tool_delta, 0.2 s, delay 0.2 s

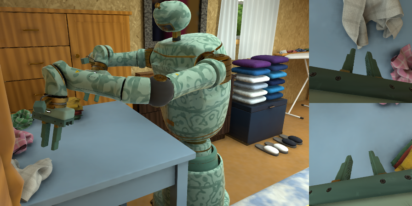R -267 264 922, -19 82 -54, -94 1 34, 40. L -319 321 624, -20 97 -13, -94 -16 30, 25. Base. Camera 1204, 0 30 95, 100 1 0

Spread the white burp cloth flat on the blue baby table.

R500500500 L497500526499500479495 B500500500
